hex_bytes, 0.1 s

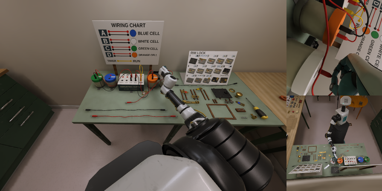R 206 507 700, 55 27 79, -82 -1 58, 0, tips 17 41 105, 20 49 107, 7 44 65, -9 40 58, -21 41 53. Base. Head -32 50. Camera 658, 0 77 64, 100 0 0

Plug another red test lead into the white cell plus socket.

7FF807806800800800FFF80080080080080080080180D7F5800800800800800800800800800800800
